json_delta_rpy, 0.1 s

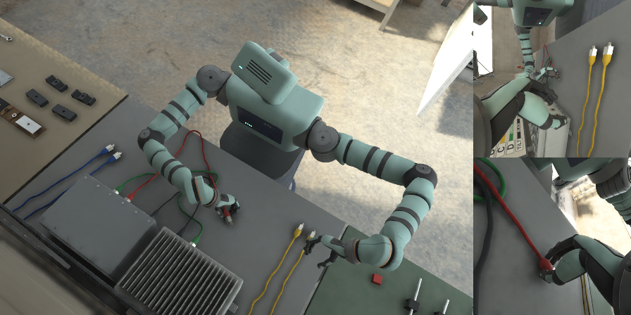R 443 70 17, 17 24 -96, -81 58 0, 20, tips 13 23 104, 20 55 106, 5 55 105. L 471 378 167, 49 -18 -85, 34 94 0, 34, tips 13 -16 105, 20 -62 106, 5 -63 106. Base. Camera 877 270 1141, -49 -22 -85, -54 84 9

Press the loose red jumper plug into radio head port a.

{"right": {"grip": 0.15, "index": {"index_x": 0.0, "index_y": -2.7, "index_z": 0.0}, "middle": {"middle_x": 0.0, "middle_y": -1.7, "middle_z": 0.0}}}
